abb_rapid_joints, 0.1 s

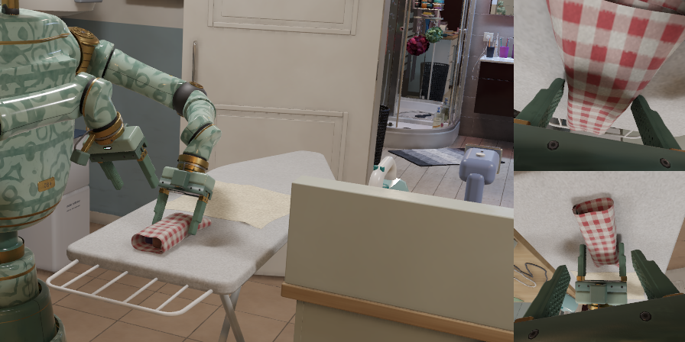R joints 81 49 -75 120 105 -80 0, 451 -106 1026, 19 47 -86, -98 2 -21, 74. L joints 74 26 -83 90 106 -71 -14, 483 7 906, -2 -50 -86, 100 -4 0, 80. Torso joints 346. Base. Camera 1179 -1302 1438, -35 90 -26, 92 38 6
T_ROB_R: MoveAbsJ [80.9,49.0,-75.0,119.7,104.6,-79.7,-0.5], vmax, fine, tool0;
T_ROB_R: g_MoveTo 73.6;
T_ROB_L: MoveAbsJ [73.8,26.4,-83.5,89.8,105.8,-70.9,-14.4], vmax, fine, tool0;
T_ROB_L: g_MoveTo 79.9;
Set_torso [345.6];
Set_base [0.0,0.0,0.0];

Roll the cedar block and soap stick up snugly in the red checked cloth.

T_ROB_R: MoveAbsJ [82.7,50.7,-75.7,113.2,115.9,-84.7,-5.4], vmax, fine, tool0;
T_ROB_R: g_MoveTo 80.6;
T_ROB_L: MoveAbsJ [76.2,29.5,-82.9,92.7,108.8,-73.4,-12.9], vmax, fine, tool0;
T_ROB_L: g_MoveTo 83.9;
Set_base [-0.1,0.0,0.0];
